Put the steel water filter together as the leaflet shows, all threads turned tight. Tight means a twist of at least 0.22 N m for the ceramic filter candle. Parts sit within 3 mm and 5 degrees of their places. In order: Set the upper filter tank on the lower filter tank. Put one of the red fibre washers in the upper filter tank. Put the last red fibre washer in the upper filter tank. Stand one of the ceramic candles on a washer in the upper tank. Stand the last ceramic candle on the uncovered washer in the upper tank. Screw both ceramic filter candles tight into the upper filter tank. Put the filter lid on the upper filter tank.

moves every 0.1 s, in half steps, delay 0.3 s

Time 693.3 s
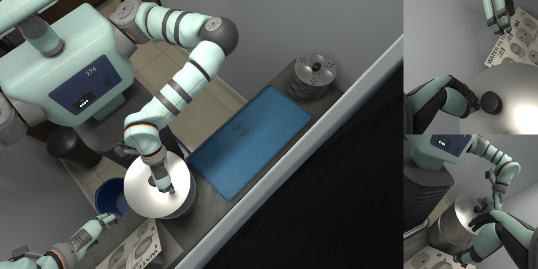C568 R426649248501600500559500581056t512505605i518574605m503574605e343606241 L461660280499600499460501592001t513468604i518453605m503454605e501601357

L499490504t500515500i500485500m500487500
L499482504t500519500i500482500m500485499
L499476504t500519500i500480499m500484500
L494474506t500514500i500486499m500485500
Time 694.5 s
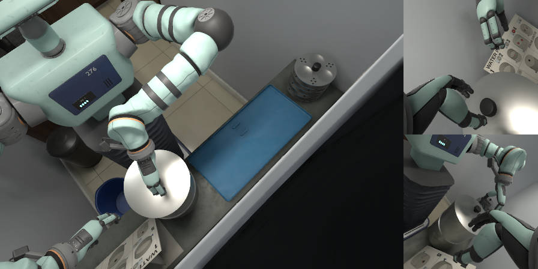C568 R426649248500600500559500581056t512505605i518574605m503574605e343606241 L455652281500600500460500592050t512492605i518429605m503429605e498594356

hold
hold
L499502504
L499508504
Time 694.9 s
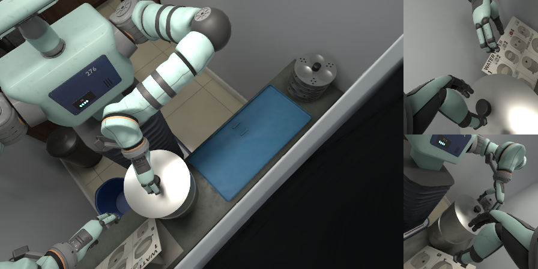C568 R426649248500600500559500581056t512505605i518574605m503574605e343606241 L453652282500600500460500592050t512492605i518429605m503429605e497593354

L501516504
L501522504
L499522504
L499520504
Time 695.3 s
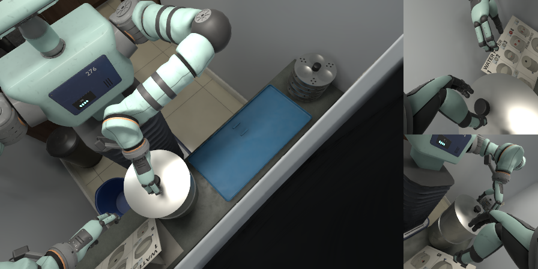C568 R426649248501600500559500581056t512505605i518574605m503574605e343606241 L452654282500600500460500592050t512492605i518429605m503429605e497593354

L500514503
L500506503
hold
hold
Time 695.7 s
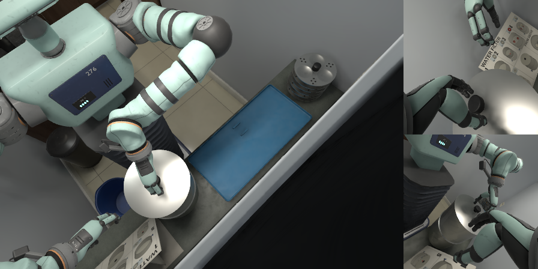C568 R426649248500600500559500581056t512505605i518574605m503574605e343606241 L452659282500600500460500592050t512492605i518429605m503429605e497597353

hold
Lt500495500i500505500m500505500
hold
Li500505500m500505500
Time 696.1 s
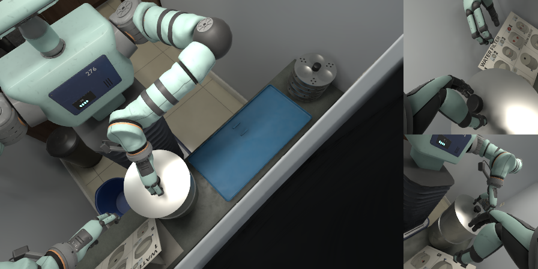C568 R426649248501600500559500581056t512505605i518574605m503574605e343606241 L452659282500600500460500592050t512492605i518429605m503429605e497597353

L500498503t500496500i500505500m500505500
Lt500496500i500505500m500505500
Lt500496500i500505500m500505500
Lt500495500i500505500m500505500
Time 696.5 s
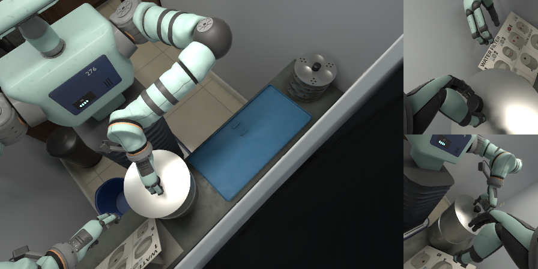C568 R426649248500600500559500581056t512505605i518574605m503574605e343606241 L452659282500600500460500592040t513487605i518434605m503434605e497597353

Lt500495500i500505500m500505500
Lt500495500i500506500m500505500
Lt500499500i500501500m500501500
Lt501491498i500506499m500502499
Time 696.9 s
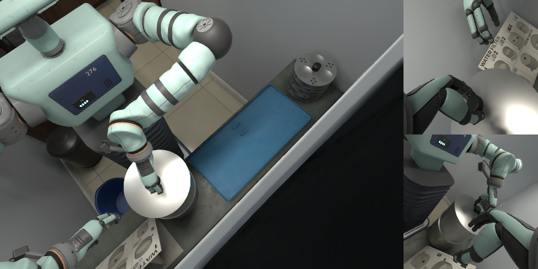C568 R426649248500600500559500581056t512505605i518574605m503574605e343606241 L452660282500600500460500592030t513483605i518440606m503440605e497597353

Lt501483495i500510497m500504498
Lt502477493i499514495m500506497
Li499514496
Li499515496m501507498
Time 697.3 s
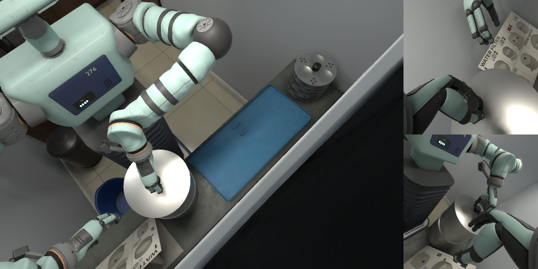C568 R426649248500600500559500581056t512505605i518574605m503574605e343606241 L452660282500600500460500592028t513482605i518441606m503442605e497597353

hold
hold
hold
L501494504
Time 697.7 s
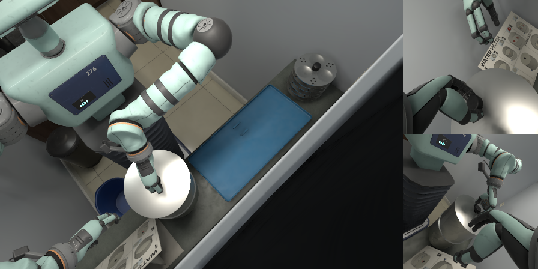C568 R426649248500600500559500581056t512505605i518574605m503574605e343606241 L452660282500600500460500592026t513481604i517441605m503442605e497598353

L500490503
L499484504
L499478504
L500474503
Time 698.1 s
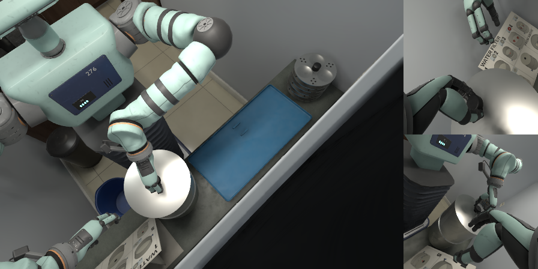C568 R426649248500600500559500581056t512505605i518574605m503574605e343606241 L453659282500600500460500592026t513481604i518441606m504442605e497597353

L501470501
L507462496
L515454487
L525452480
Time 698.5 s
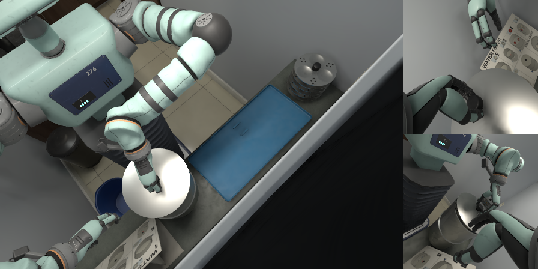C568 R426649248500600500559500581056t512505605i518574605m503574605e343606241 L453655282500600500460500592026t513481604i518441606m504442605e497595353

L528452477
L522462480
L515474487
L507484496
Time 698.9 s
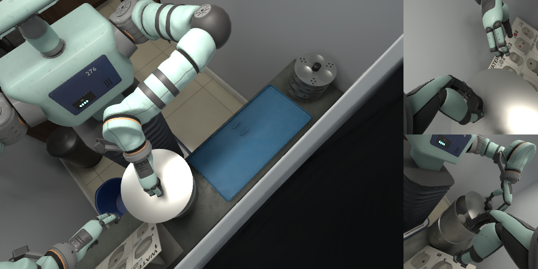C568 R426649248501600500559500581056t512505605i518574605m503574605e343606241 L457646278500600500460500592026t513481604i518441606m504442605e497592355

hold
hold
hold
L494504509
